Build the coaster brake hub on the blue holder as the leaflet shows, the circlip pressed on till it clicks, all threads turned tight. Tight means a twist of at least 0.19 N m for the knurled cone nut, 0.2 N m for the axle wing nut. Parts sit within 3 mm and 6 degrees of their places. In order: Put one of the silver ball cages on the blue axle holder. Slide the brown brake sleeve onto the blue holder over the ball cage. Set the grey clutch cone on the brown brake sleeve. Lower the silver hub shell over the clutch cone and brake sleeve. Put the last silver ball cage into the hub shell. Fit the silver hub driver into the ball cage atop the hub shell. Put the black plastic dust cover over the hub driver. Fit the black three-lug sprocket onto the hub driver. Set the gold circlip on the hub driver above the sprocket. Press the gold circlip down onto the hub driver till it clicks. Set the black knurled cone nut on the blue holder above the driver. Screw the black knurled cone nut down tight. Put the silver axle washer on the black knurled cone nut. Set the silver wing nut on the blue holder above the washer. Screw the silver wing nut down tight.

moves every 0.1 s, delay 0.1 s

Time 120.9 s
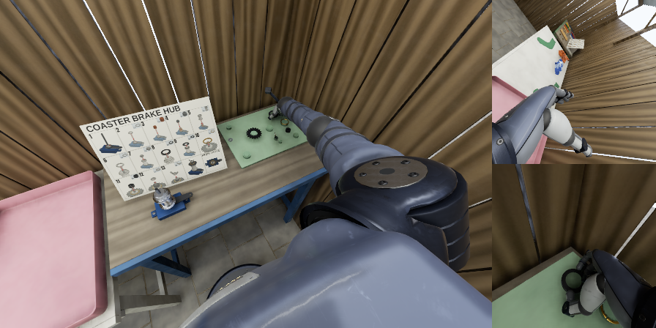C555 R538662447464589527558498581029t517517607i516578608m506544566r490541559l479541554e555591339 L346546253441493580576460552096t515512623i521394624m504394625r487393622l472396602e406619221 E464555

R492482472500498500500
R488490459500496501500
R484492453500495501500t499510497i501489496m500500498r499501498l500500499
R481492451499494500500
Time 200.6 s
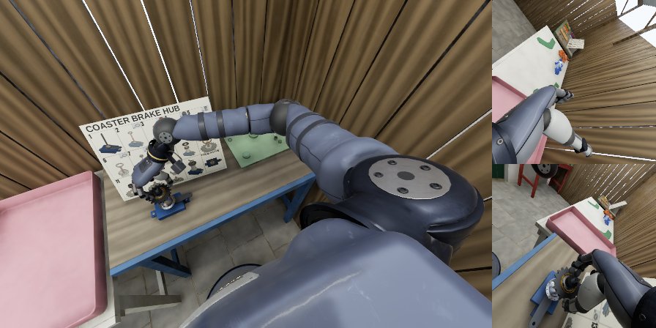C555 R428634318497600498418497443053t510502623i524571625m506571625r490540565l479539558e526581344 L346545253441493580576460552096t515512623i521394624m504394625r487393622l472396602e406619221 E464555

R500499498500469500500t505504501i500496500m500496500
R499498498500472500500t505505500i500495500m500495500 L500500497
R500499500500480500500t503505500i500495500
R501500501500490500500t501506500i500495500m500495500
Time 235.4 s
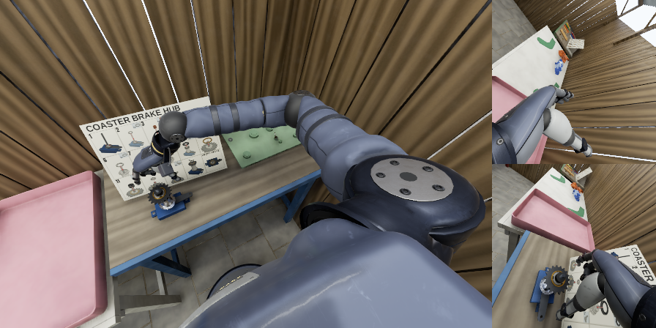C555 R431623322496600499401496487071t515488623i516605624m506543576r490540566l479539559e534577347 L346545253441493580576460552096t515512623i521394624m504394625r487393622l472396602e406619222 E464555

Ri507500501m499551546
Rm501554532
Ri503500500m502542511
Rm501520500
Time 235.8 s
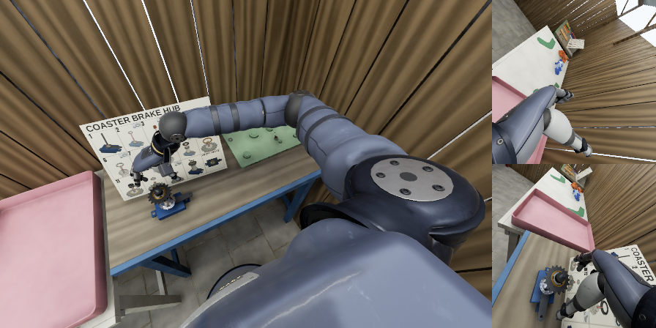C555 R431623322496600499401496487096t515488623i523605624m505594626r490540566l479539559e534577347 L346545253441493580576460552096t515512623i521394624m504394625r487393622l472396602e406619222 E464555

hold
Rm500503499
R500500499500499500500t500508501i500494501m500497500
R500501499500495500500t500516501i500485501m500488500
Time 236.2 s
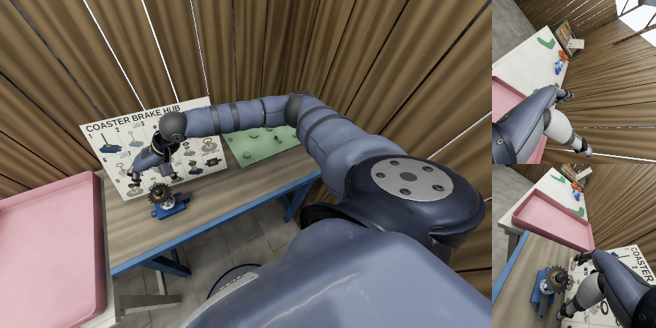C555 R431623322496600499401496487096t515488623i524606624m506606625r490540566l479539559e534577347 L346545253441493580576460552096t515512623i521394624m504394625r487393622l472396602e406619222 E464555

R499501498500490500500t500515501i500485501m500488500
R498502498500486500500t500512500i500488500m500488500
R497502497500484500500t500513500i500488500m500488500
R497502497500483500500t500514500i500489500m500488500
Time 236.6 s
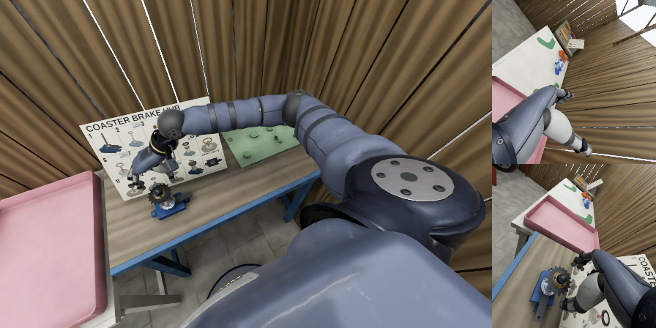C555 R431624321497600499404496471069t515506624i524588626m506592625r490540566l479539559e533577347 L346545253441493580576460552096t515512623i521394624m504394625r487393622l472396602e406619222 E464555

R497502497500483500500t500513500i500488500m500488500
R497503497500483500500t500504500i500495500m500488500
R498503497500482500500t500502500i500495500m500495500
R498503497500482500500t500502500i500497500m500495500
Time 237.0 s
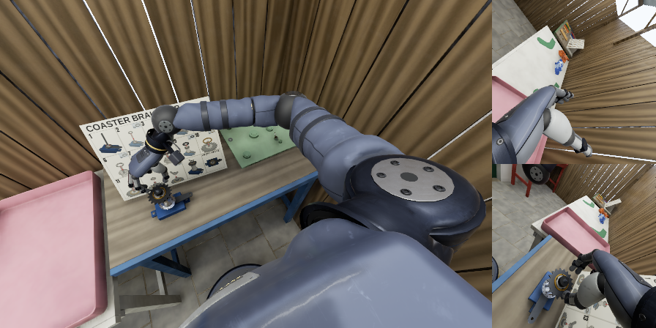C555 R429625320497600498415496447042t515518624i524576626m506576625r490540566l479539559e529577346 L346545253441493580576460552096t515512623i521394624m504394625r487393622l472396602e406619222 E464555

R497503497500483500500t500503500i500497500
R497503497500483500500t500504499i500497499m500496499r500500499
R498504498500483500500t500501500i500499500m500499500r500501500
R499506498500485500500r500501500
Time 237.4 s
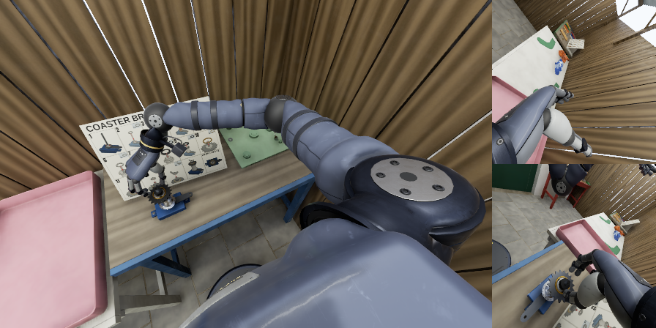C555 R428627319497600497433496426035t515522624i524572625m506572625r490540566l479539559e523579344 L346545253441493580576460552096t515512623i521394624m504394625r487393622l472396602e406619222 E464555

R499507499500488500500
R500508500500490500500e490499497
R500508499500491500500r500499500
R500507500500493500500
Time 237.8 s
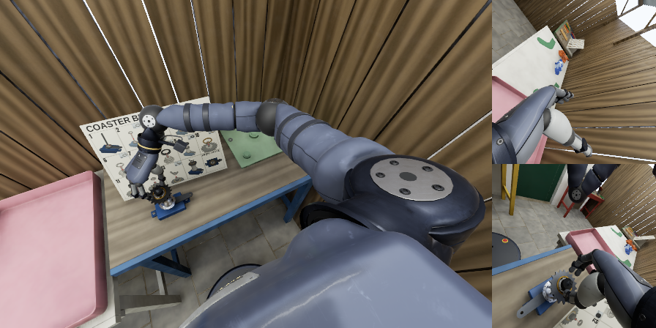C555 R428630318498600497447496415036t515521624i524572626m506573625r490541566l479539559e518580342 L346546253441493580576460552096t515512623i521394624m504394625r487393622l472396602e406619222 E464555

R501506500500496500500
R500505501
R500506501
R500506500
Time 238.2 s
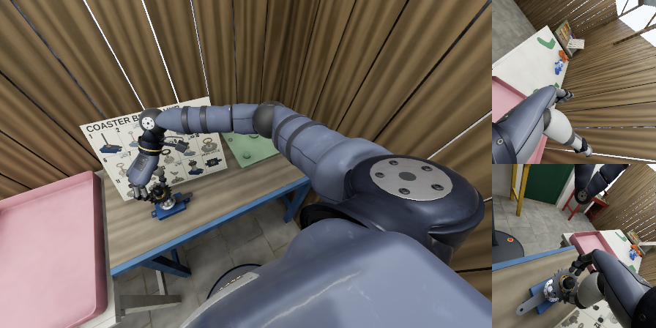C555 R428633319498600497452496412036t515521624i524572626m506573625r490540566l479539559e516581341 L346546253441493580576460552096t515512623i521394624m504394625r487393622l472396602e406619222 E464555

R501504499
R500502499
R500501500
hold
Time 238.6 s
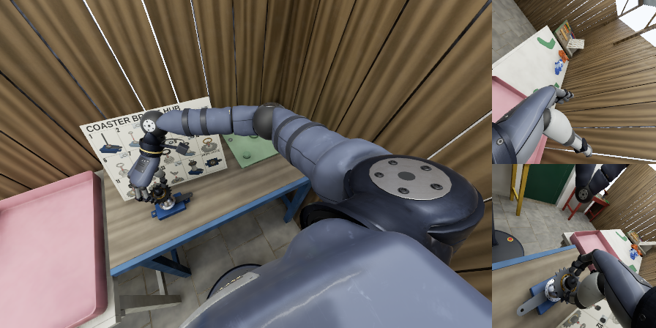C555 R428634318498600497452496412036t515521624i524572626m506573625r490540566l479539559e516582341 L346546253441493580576460552096t515512623i521394624m504394625r487393622l472396602e406619222 E464555

hold
Rt500503500i500496500m500497500
Rt500505500i500494500m500495500
Rt500505500i500494500m500495500
Rt500505500i500494500m500495500
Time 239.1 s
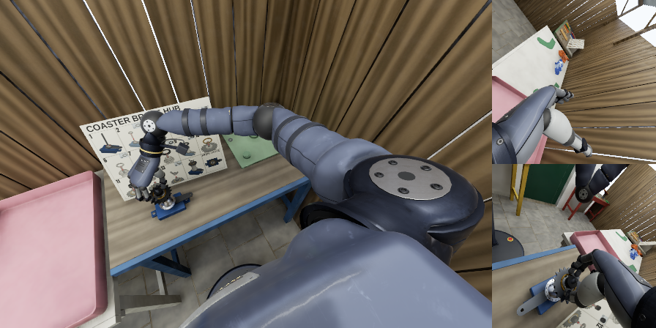C555 R428634318498600497452496412029t515524624i524568626m506569625r490540566l479539559e516582341 L346546253441493580576460552096t515512623i521394624m504394625r487393622l472396602e406619222 E464555

Rt500504500i500494500m500495500
Rt500499500i500494500m500495500
Ri500494500m500495500
Ri500499500m500495500
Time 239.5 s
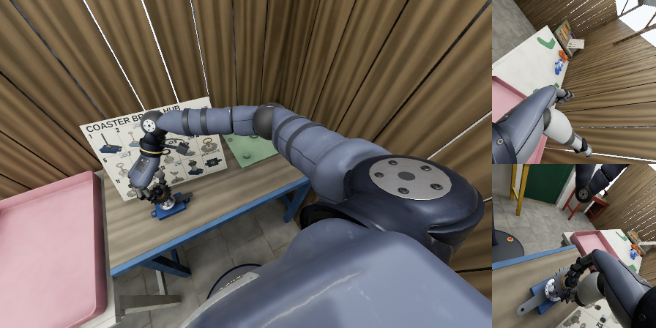C555 R428634318498600497452496412022t515526625i524562626m506563625r490540566l479539559e516582341 L346546253441493580576460552096t515512623i521394624m504394625r487393622l472396602e406619221 E464555

Rm500494500
Rt500506499i499495499m500498499
Rt501515496i498491497m500495497r500501498l500501498
Rt502521494i498489496m500492495r500500497l501500497
Rt502516496i498491497m500493497r500500497l501500497
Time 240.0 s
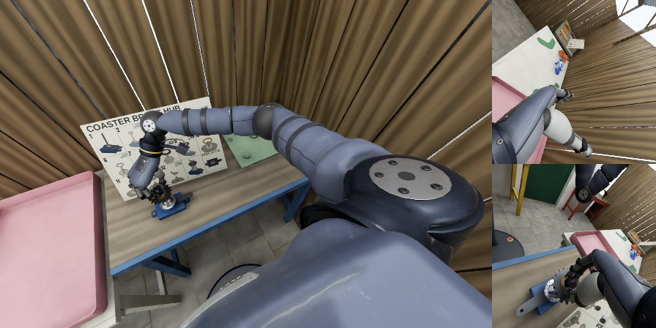C555 R428634318498600497452496412019t515526624i524559626m506561626r490540566l479539559e516582341 L346546253441493580576460552096t515512623i521394624m504394625r487393622l472396602e406619222 E464555

Rr500500497l501501497
Rr500500497l501500497
Rr500500497l500500498
Rr500500497l500500498
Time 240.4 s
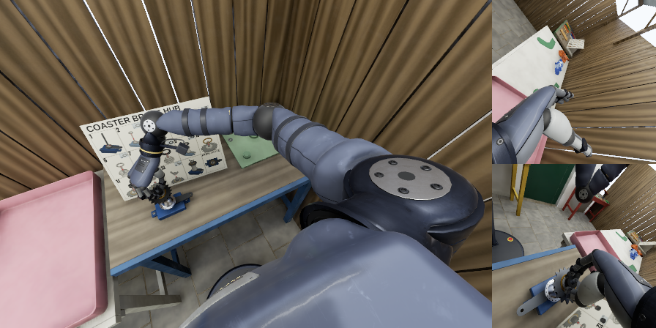C555 R428634318498600497452496412018t515527624i524559626m506561625r490540561l479540555e516582341 L346546253441493580576460552096t515512623i521394624m504394625r487393622l472396602e406619222 E464555

hold
R500500500500507500500r500501497l500501498
R500500501500515500500
R501500501500525500500
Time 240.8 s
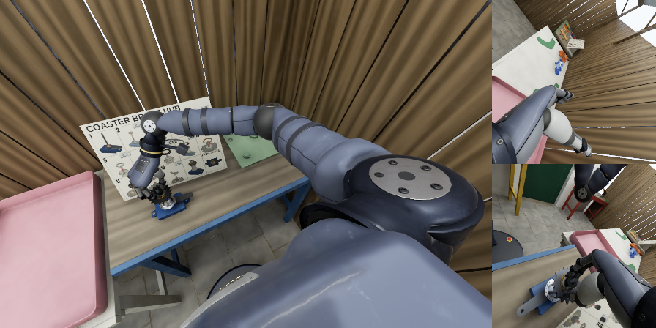C555 R428634318498600497448496415018t515527624i524559626m506561625r491540558l479540553e517582341 L346546253441493580576460552096t515512623i521394624m504394625r487393622l472396602e406619222 E464555

R501500501501533500500t502516496i498490497m500493497r499501499l500501499
R501500501500537500500t502518495i498489496m499492496
R501500501500537500500t502519494i498487495m499490495r499501499
R501500500500537500500t502520494r500502499l500501500
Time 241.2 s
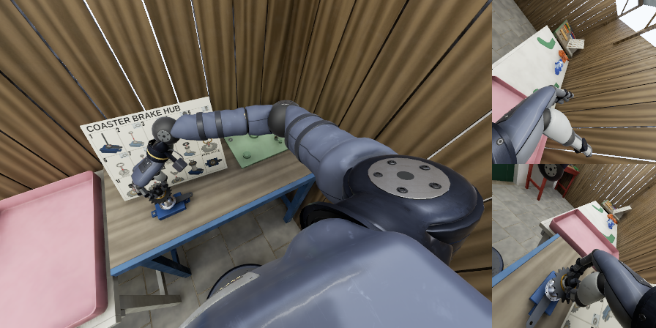C555 R428634319497600498416497446018t515528624i524560626m506561625r490541557l478541551e526582344 L346546253441493580576460552096t515512623i521394624m504394625r487393622l472396602e406619222 E464555

R501500500500537500500
R501500500500531500500t503520494
R501500500500522500500
R501499500500512500500
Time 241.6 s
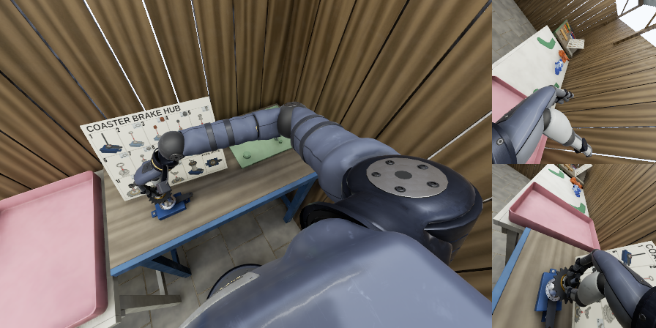C555 R428634319497600500400497495017t514528624i525559626m505561625r490543556l478542551e531584344 L346546253441493580576460552096t515512623i521394624m504394625r487393622l472396602e406619222 E464555

R501499500501505500500
hold
hold
R501500500500507500500
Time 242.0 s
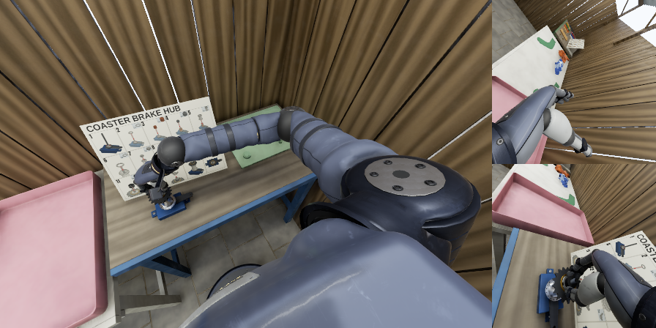C555 R428634319496600500400496507017t514528624i525559626m505561625r490543556l478542551e530586343 L346546253441493580576460552096t515512623i521394624m504394625r487393622l472396602e406619222 E464555

R501500500500516500500
R501500500500526500500t503517495i497489496m500492496e491511493
R501500500500534499500t504519495i497488496m500490496
R501500500500537499500t504520494i497487495
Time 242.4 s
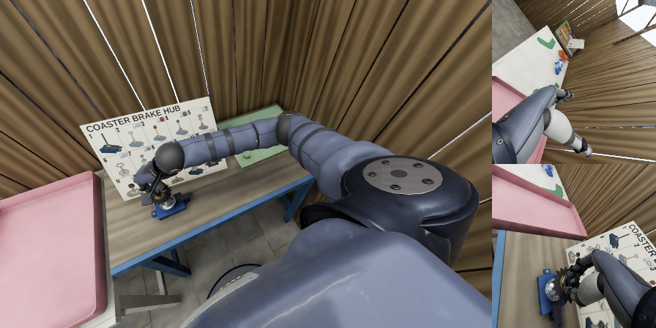C555 R428634319496600501404496529017t515528624i524559626m506561625r490543556l478542551e529589341 L346546253441493580576460552096t515512623i521394624m504394625r487393622l472396602e406619222 E464555

R501500500500538500500t503520494
R501500499501538500500
R501500499501536499500e470511481
R501500499500529499500
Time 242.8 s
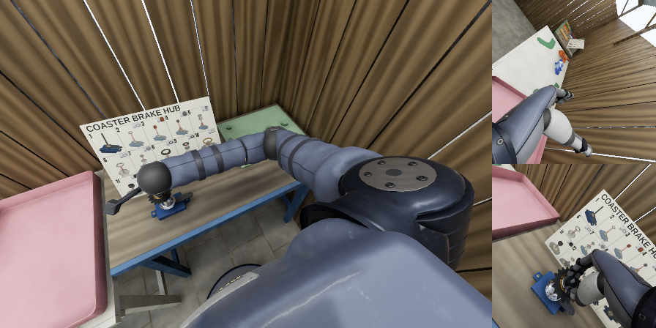C555 R428634319497600502435496576017t515528624i524560626m506561625r490543556l478542551e519597333 L346546253441493580576460552096t515512623i521394624m504394625r487393622l472396602e406619222 E464555

R501500499500521499500
R502500499500512499500
hold
hold
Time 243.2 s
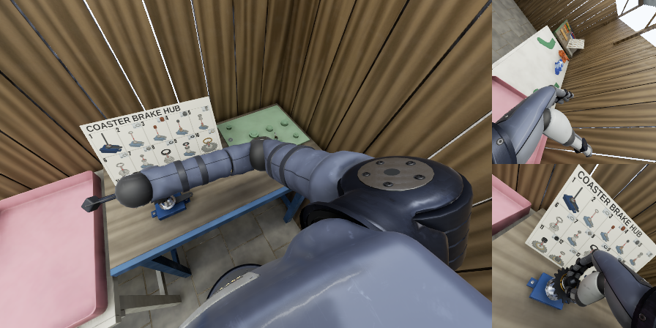C555 R428634319498600503463497593017t515528624i524560626m506561625r490543556l478542551e511600328 L346546253441493580576460552096t515512623i521394624m504394625r487393622l472396602e406619222 E464555

R501500499501496500500t502515496i498490497m500492497
R501500499501492500500t501505499i499496499m500497499
R501500499500494499500t500499500i500501500m500501500
R501500499499496499500t499498500i500502500m500502500
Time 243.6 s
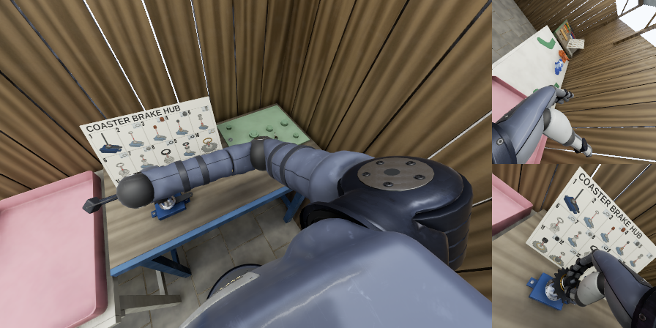C555 R428634319498600504459496591018t516528624i524560626m506561626r490543556l478542551e512599329 L346546253441493580576460552096t515512623i521394624m504394625r487393622l472396602e406619222 E464555

R500500499500487500500t499497500i500503500m500503500
R500500499500474500500t499496500i500503500m500504500
R501500500499460500500t500496500i500510499m500508500r500498504l501498502e531483523
R501500500499449500500t500498500i499509499m500508499r500499503l500499503
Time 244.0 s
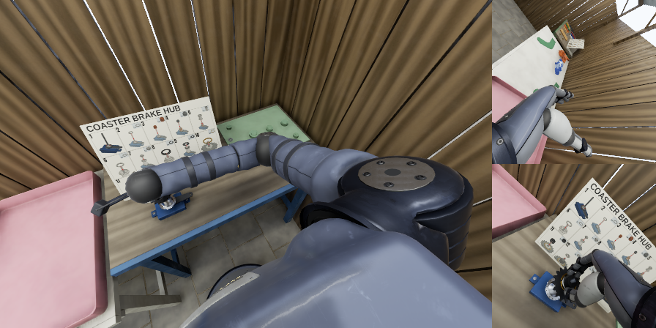C555 R428634319498600503440496580025t515525624i524564626m506565626r490543556l478542551e517598332 L346546253441493580576460552096t515512623i521394624m504394625r487393622l472396602e406619222 E464555

R501500500500447500500i499505499m500504500r500498507l501498506
R500500500499450501500r500500504e522469521
R500500500499454501500t500501500i500498500r500500504l500499502
R500499501499459501500r500500502l500500502
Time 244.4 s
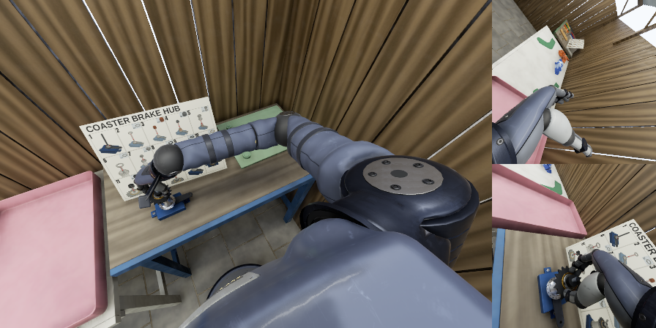C555 R428635318498600501401497516034t515523624i523572625m506571625r490541562l479540557e529587342 L346546253441493580576460552096t515512623i521394624m504394625r487393622l472396602e406619221 E464555

R500499501499462500500r500500502
R499499502499463500500
R499499501499463501500r500499501l500500501
R499499500499463501500r500499501
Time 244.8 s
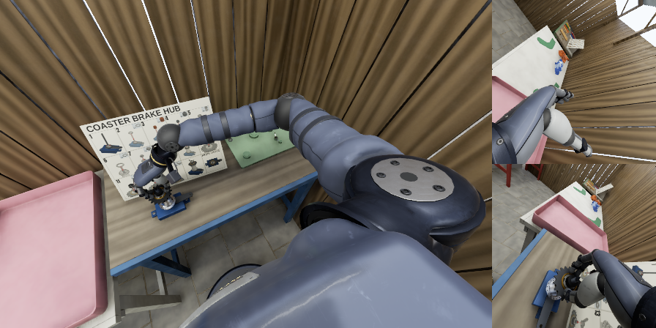C555 R428635319498600499409497458032t515523624i524570625m506571626r490541565l479539558e528578346 L346546253441493580576460552096t515512623i521394624m504394625r487393622l472396602e406619221 E464555

R499499499500464500500t500505500i500495500m501494500r500499501l500500501
R500500499500467500500
R500500499500476500500i500495500m500494500
R500500500500488500500t499499500i500495500m500494500
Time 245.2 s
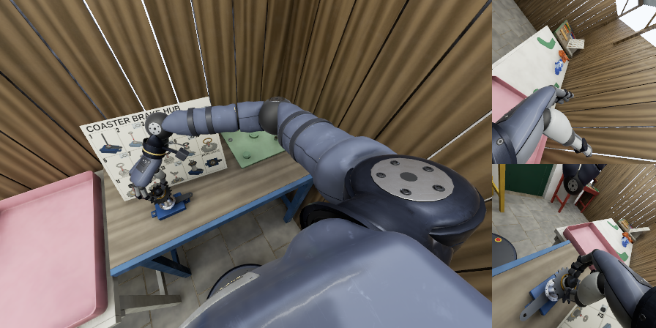C555 R428634318498600497443496418025t516526624i524566625m507567626r490540566l478539559e518580343 L346546253441493580576460552096t515512623i521394624m504394625r487393622l472396602e406619221 E464555

Ri500495500m500494500
Ri500495500m500494500
R500500500i500495500m500500499
Rt500505499i500498499m500497498
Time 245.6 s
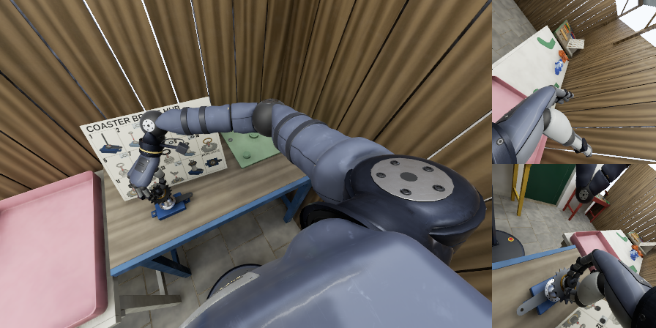C555 R428634318498600497453496412021t515525625i524561626m507562626r490540566l478539559e515580342 L346546253441493580576460552096t515512623i521394624m504394625r487393622l472396602e406619222 E464555

Rt501514497i499496498m499493497r500500498l501500498
Rt501517496i499494498m499491497r500500497
R501500500500504500500i499493498l501500497
R500500500500511500500t501515496i499492498m500491497r500500497
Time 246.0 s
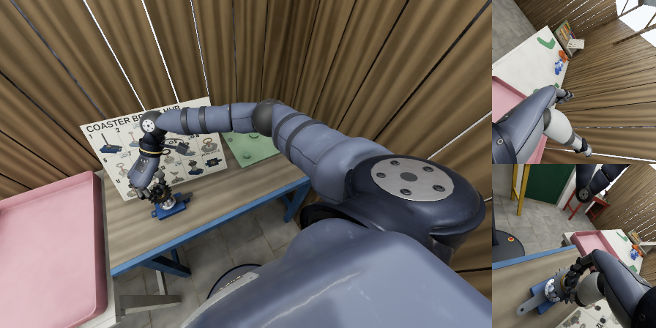C555 R428634318498600497452496412018t515527624i524560625m506561626r490540564l479539558e515580342 L346546253441493580576460552096t515512623i521394624m504394625r487393622l472396602e406619221 E464555

R500500500500520500500r500500497l500500498e517497507
R501500500500529500500r500500497l500500498
R501500501500535500500t502517495i498493497m500491496r500500497l500500498
R501500501500536500500t503519495i498492497m499490496l500501498
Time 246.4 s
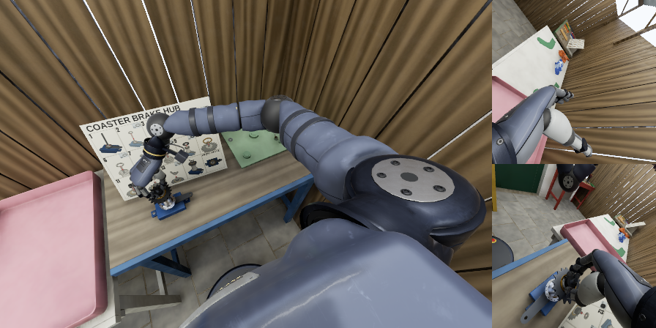C555 R428634318498600498429497430018t514527624i524559625m506561626r490540561l479540555e522578344 L346546253441493580576460552096t515512623i521394624m504394625r487393622l472396602e406619222 E464555

R501501500500536500500t504521493i498490496m499488494r500501497l500501498e516500503
R501501500500537500500l500501498e513512498
R501500500500534500500l500501498
R501500500500527500500r499501499
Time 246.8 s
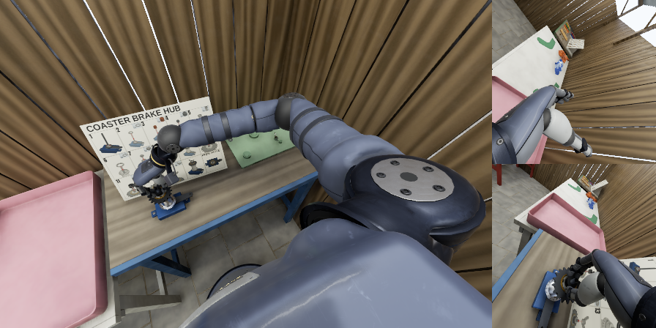C555 R428634319497600499403497477017t514528624i524560625m506561626r490541558l479541553e530579346 L346546253441493580576460552096t515512623i521394624m504394625r487393622l472396602e406619222 E464555

R500500500500519500500
R501500500501509500500
R501500500501503500500t503520494i497489496m500488495r500502499
Rt503518495m500489496
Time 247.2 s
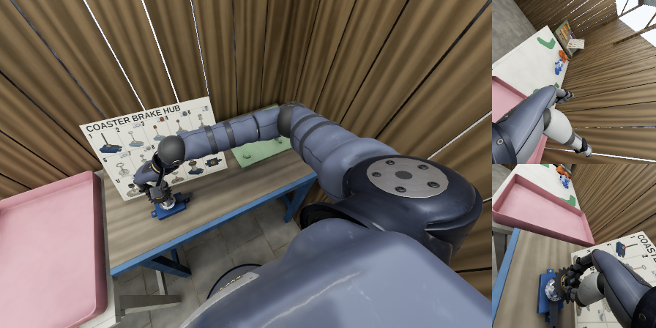C555 R428634319496600500400496506017t515529624i525560625m506561626r490541557l478541551e530584344 L346545253441493580576460552096t515512623i521394624m504394625r487393622l472396602e406619222 E464555

Rt503520494m500488495
R501500500500502500500
R501500500500510500500
R501500499500519499500
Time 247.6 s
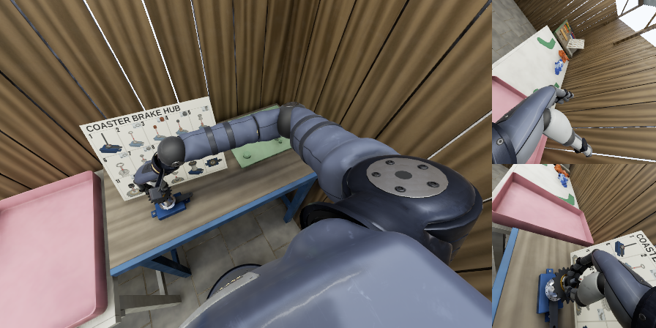C555 R428634319496600501400496508017t515528624i524560625m507561626r490543556l478541551e530584344 L346546253441493580576460552096t515512623i521394624m504394625r487393622l472396602e406619222 E464555

R501500499500528499500
R501500499500535500500
R501500499500538500500
R501500499500538500500e474515483
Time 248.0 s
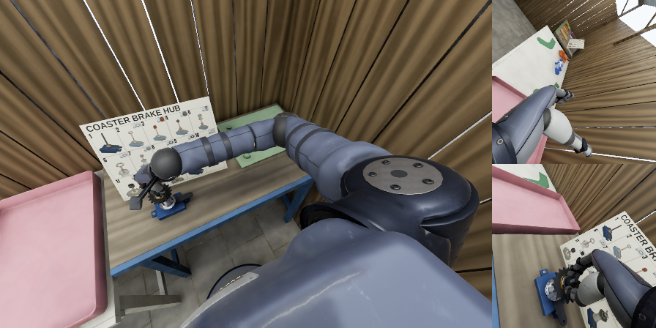C555 R428634319497600502411496546017t515528624i524560625m507561626r490543556l478541551e526590340 L346546253441493580576460552096t515512623i521394624m504394625r487393622l472396602e406619222 E464555

R501500499500537500500
R501500499500534499500
R501500499500528499500
R501500499500519499500
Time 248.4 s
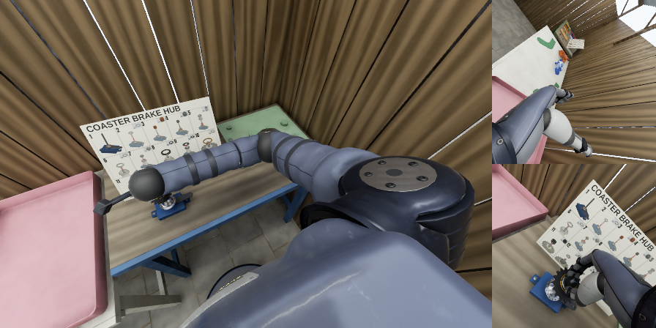C555 R428634319498600503448496585017t515528624i524560625m507561626r490543556l478541551e515597332 L346546253441493580576460552096t515512623i521394624m504394625r487393622l472396602e406619221 E464555

R501500499500509499500
hold
hold
R501500499500496500500t502513497i499493498m499493497
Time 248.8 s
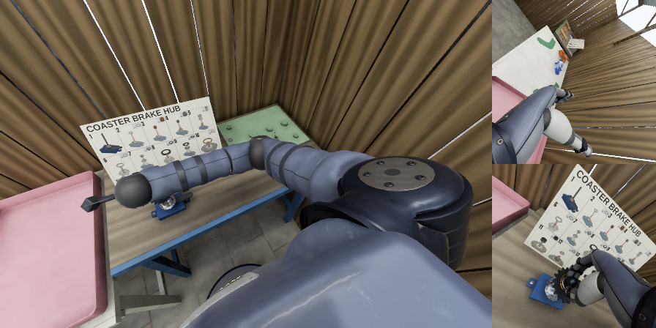C555 R428634319499600503464497593017t515528624i524560625m507561626r490543556l478541551e510599329 L346546253441493580576460552096t515512623i521394624m504394625r487393622l472396602e406619221 E464555

R501500498500493500500t500502500i500499500m500499500
R501500498500495500500t500499500i500501500m500501500
R501500499500496500500t499497500i500502500m500502500e502496505
R500500499500487500500t499496499i499503499m500503499
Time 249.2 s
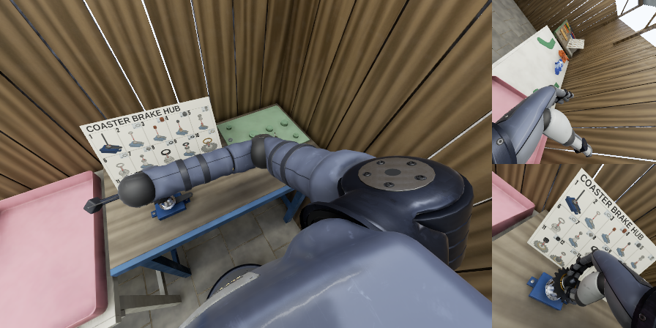C555 R428634319498600503458496591020t516527625i524562626m507562626r490543556l478541551e512598330 L346546253441493580576460552096t515512623i521394624m504394625r487393622l472396602e406619221 E464555

R500500499500474499500t500494500i500507500m500508500r500499501l500499501
R500500500500460499500t500498500i499508499m500509499r500499502l500499504
R501500501499449500500i500505500r500498506l500499503e537478525
R501500501499447501500m500501500r500499504l501499506
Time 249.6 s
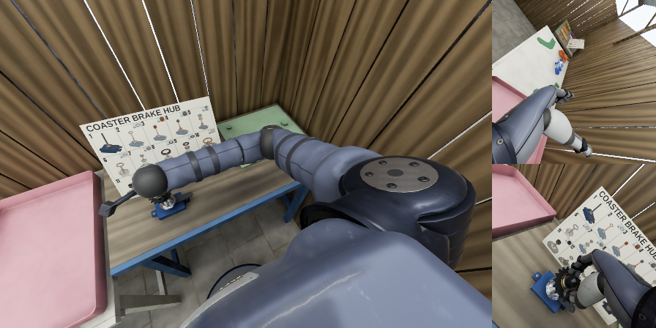C555 R428634319498600503428497569032t515522624i524569625m507570626r490542557l478541553e520594336 L346545253441493580576460552096t515512623i521394624m504394625r487393622l472396602e406619222 E464555

R500499500499450501500e522468520
R500500500499455500500r500498503l501499504
R499499501499460501500r500498503
R500499501499463501500r500499503
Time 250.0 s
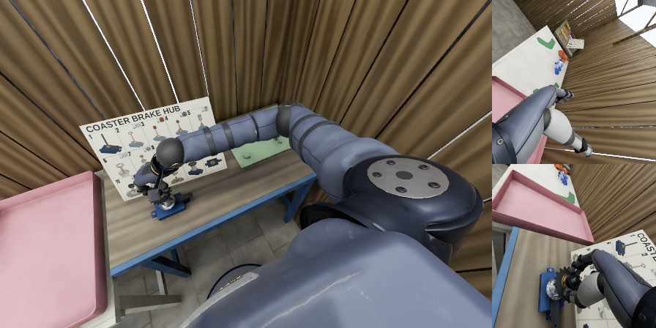C555 R428635318498600501400498500033t515523624i524571625m507571626r490540562l479539558e529582344 L346546253441493580576460552096t515512623i521394624m504394625r487393622l472396602e406619221 E464555

R500499502500464500500
R499499501500463500500r500501501
R499499500499463500500r500501501
R499499499499464500500t500505500i500495500m500494500r500501501
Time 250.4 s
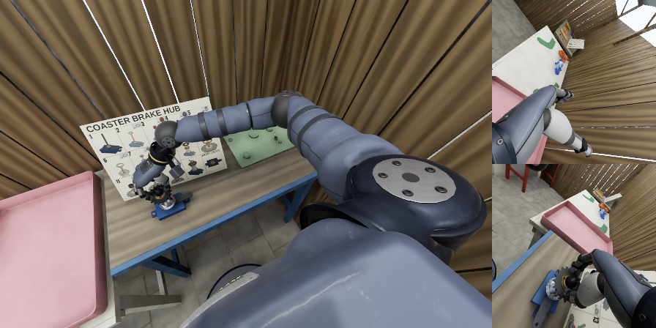C555 R428635319498600499415498447033t515523624i524571625m507571626r490539565l479539559e526577346 L346546253441493580576460552096t515512623i521394624m504394625r487393622l472396602e406619221 E464555

R500500500499467500500
R500500500500474500500i500495500m500494500
R500500500500487501500t500504500i500495500m500494500
Rt500499500i500495500m500494500
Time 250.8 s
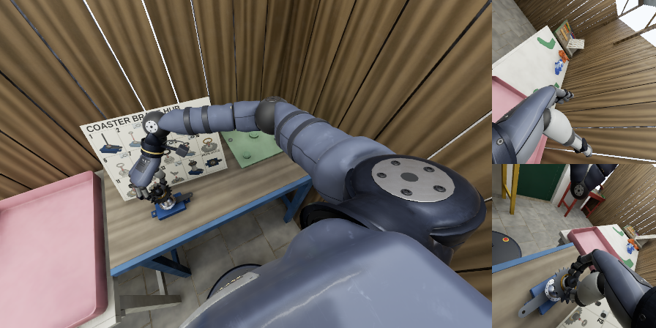C555 R428635318498600497449497414024t515527624i524566625m507565626r490540566l479539559e516579342 L346546253441493580576460552096t515512623i521394624m504394625r487393622l472396602e406619221 E464555

R501500500500500500500i500495500m500494500
Ri500495500m499499499
Ri500494500
Rt500508499i499497499m499494498
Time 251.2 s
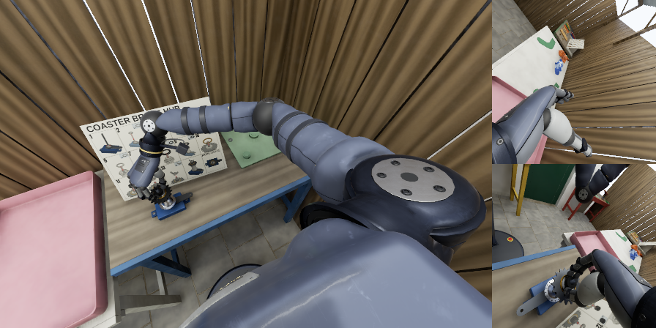C555 R428634318498600497452496412021t516525625i524561626m507562627r490540566l479539559e516579342 L346546253441493580576460552096t515512623i521394624m504394625r487393622l472396602e406619222 E464555

Rt501516497i499495498m500491497r500500497l500500498
R500500501500503500500t501520495i498493497m500489496l501500497
R500500501500510500500t501517495i498492497r500500497
R500500500500519500500t500515496r500500497l501501497
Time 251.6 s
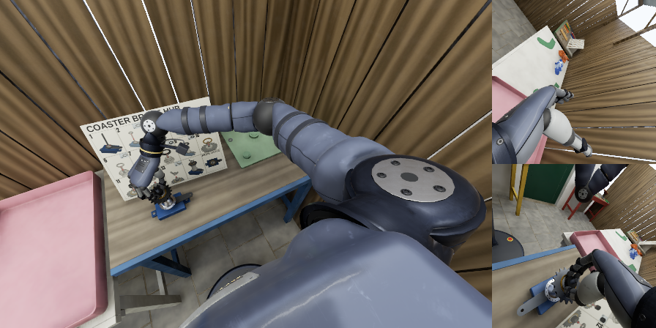C555 R428634318498600497450496413018t516527625i524560626m506561626r490540563l479539558e516579342 L346546253441493580576460552096t515512623i521394624m504394625r487393622l472396602e406619222 E464555

R500500500500528500500t501515496r500500497
R500500501500534500500r500500497l500500498
R500500501500536500500t503517495r500500497l500500498
R501501501500536500500t503520494i499491497m499488495l500500498e517500504
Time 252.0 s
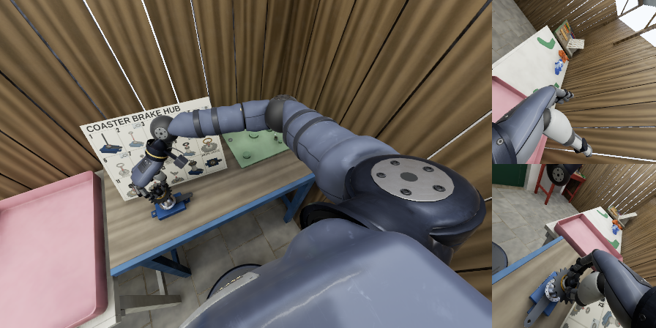C555 R428634318497600498421497439018t514527625i523560625m506561626r490540560l479540555e524579345 L346546253441493580576460552096t515512623i521394624m504394625r487393622l472396602e406619222 E464555

R501501501500536500500t503521493i498490496m499487494r500501498l500501498e514513498
R501500501500535500500
R501500501500529500500r499501499l500501499
R501500501500520500500r499501499l500501499
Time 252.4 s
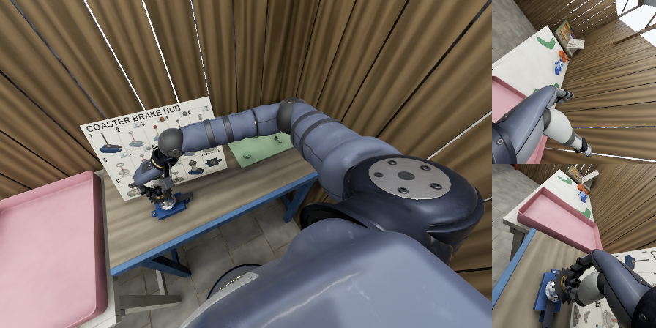C555 R428634318496600499401496488017t514528624i524560625m506561626r491541558l479540552e530582345 L346546253441493580576460552096t515512623i521394624m504394625r487393622l472396602e406619222 E464555

R501500501501510500500
hold
Rm500487495r500501499
hold
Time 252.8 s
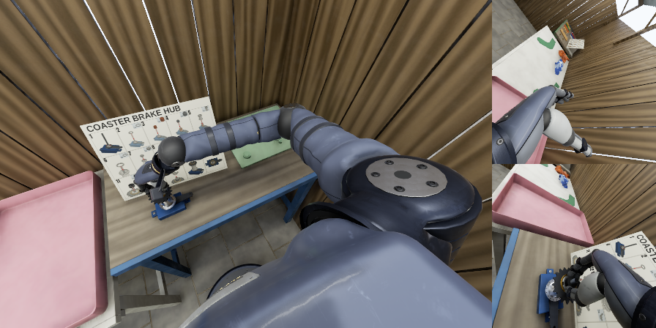C555 R428634319496600501400496507017t515528624i523560625m506561626r490542557l478541551e530585344 L346546253441493580576460552096t515512623i521394624m504394625r487393622l472396602e406619222 E464555

R501500500500502499500
R501500500500509499500
R501500500500518499500
R501501500500528500500
